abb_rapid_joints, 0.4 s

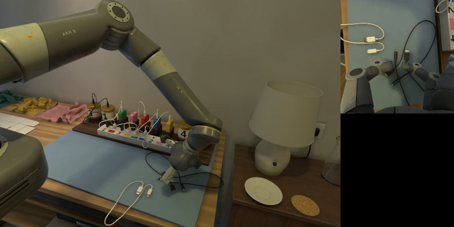R joints 5 74 -44 97 -74 -85 116, 508 -215 62, 11 46 -88, 99 -9 8, 18, tips 0 -22 158, 30 125 157, 0 20 160, -30 125 157. Torso joints 975. Base. Camera -74 -423 627, 84 30 -45, 35 -93 4
MoveAbsJ [5.3,74.0,-44.3,97.1,-73.9,-85.4,115.8], vmax, fine, tool0;
g_MoveTo 18.3;
Set_thumb [0.0,-22.0,157.7];
Set_index [30.3,124.8,156.7];
Set_middle [0.0,19.5,159.7];
Set_ring [-30.3,124.9,156.8];
Set_torso [974.7];
Set_base [0.0,0.0,0.0];

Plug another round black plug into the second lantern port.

MoveAbsJ [5.2,74.7,-43.9,97.0,-73.5,-84.9,115.2], vmax, fine, tool0;
g_MoveTo 18.7;
Set_thumb [0.0,-22.3,157.8];
Set_index [30.3,124.8,156.8];
Set_middle [0.0,19.6,160.1];
Set_ring [-30.3,125.1,156.9];
Set_base [0.1,0.0,0.0];
